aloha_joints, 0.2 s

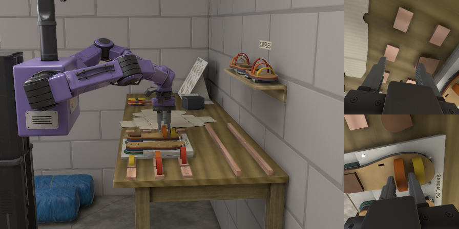R joints 104 -17 67 57 -37 -90 6, 480 161 80, 1 0 -100, 100 -1 1, 28. L joints 129 59 37 103 -51 -81 65, 496 343 67, 0 0 -100, 17 -98 0, 60. Torso joints 686. Base. Camera 358 -1601 520, 9 97 -21, 100 -9 0
[2.258, 1.026, 0.641, 1.794, -0.887, -1.420, 1.135, 0.64, 1.823, -0.302, 1.171, 1.000, -0.643, -1.571, 0.096, 0.29, 0.686, 0.000, 0.000, 0.000]

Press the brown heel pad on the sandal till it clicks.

[2.259, 1.027, 0.640, 1.795, -0.888, -1.419, 1.136, 0.64, 1.816, -0.303, 1.175, 0.989, -0.632, -1.581, 0.090, 0.33, 0.687, 0.000, 0.000, 0.000]
